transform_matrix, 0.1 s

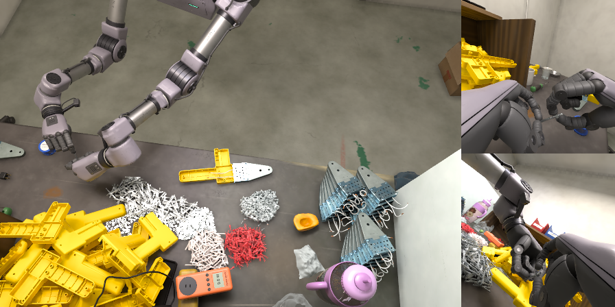R 686 -92 133, 51 55 -66, 39 54 75, 4, tips 15 33 108, 22 60 110, 5 44 74, -11 40 66, -27 38 59. L 696 -77 111, -15 -72 -68, -95 30 -10, 0, tips 15 -39 108, 21 -51 109, 5 -45 64, -12 -43 57, -28 -40 52. Base. Camera 897 546 1132, -40 -15 -91, -42 91 3
right matrix: -0.766 0.388 0.513 0.686 0.640 0.537 0.550 -0.092 -0.062 0.749 -0.660 0.133; gripper: 0.004; thumb: 0.015 0.033 0.108; index: 0.022 0.060 0.110; middle: 0.005 0.044 0.074; ring: -0.011 0.040 0.066; little: -0.027 0.038 0.059
left matrix: -0.276 -0.949 -0.151 0.696 -0.626 0.296 -0.722 -0.077 0.730 -0.104 -0.676 0.111; gripper: 0.000; thumb: 0.015 -0.039 0.108; index: 0.021 -0.051 0.109; middle: 0.005 -0.045 0.064; ring: -0.012 -0.043 0.057; little: -0.028 -0.040 0.052
base: 0.000 0.000 0.000

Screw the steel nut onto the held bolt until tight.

right matrix: -0.496 0.695 0.521 0.686 0.819 0.174 0.547 -0.093 0.289 0.698 -0.656 0.131; thumb: 0.015 0.032 0.108; middle: 0.005 0.043 0.074; ring: -0.012 0.041 0.066; little: -0.027 0.037 0.059
left matrix: -0.275 -0.950 -0.150 0.697 -0.626 0.296 -0.721 -0.077 0.729 -0.105 -0.676 0.111; thumb: 0.016 -0.042 0.107; index: 0.021 -0.048 0.107; little: -0.027 -0.040 0.052
base: 0.000 0.000 -0.001
